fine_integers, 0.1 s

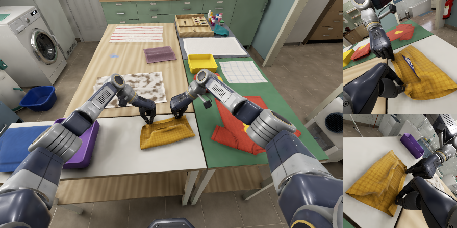R 600 -64 22, 8 1 -100, -19 98 0, 0, tips 15 42 125, 16 54 126, 6 45 63, -10 43 56, -22 41 51. L 576 76 24, -26 -5 -97, -19 98 -1, 0, tips 15 -39 125, 17 -51 126, 6 -45 62, -10 -43 56, -22 -42 51. Base. Camera 113 -4 620, 64 -3 -76, -5 -100 0
60047,-6385,2231,-2947,30504,65,0,1455,4192,12549,1616,5400,12629,648,4472,6271,-998,4291,5596,-2168,4138,5080,57562,7589,2365,2669,-28655,446,0,1481,-3904,12534,1689,-5126,12560,640,-4497,6250,-1045,-4312,5570,-2197,-4205,5092,0,0,0

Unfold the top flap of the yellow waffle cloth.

60169,-6546,1970,-2921,30466,10,0,1884,7417,11076,2301,2138,10955,648,4474,6260,-1014,4318,5583,-2128,4139,5073,57644,7807,1972,2705,-28700,385,4,1826,-7119,11056,2217,-2224,11074,641,-4476,6311,-1068,-4346,5546,-2124,-4129,5184,3,-1,0
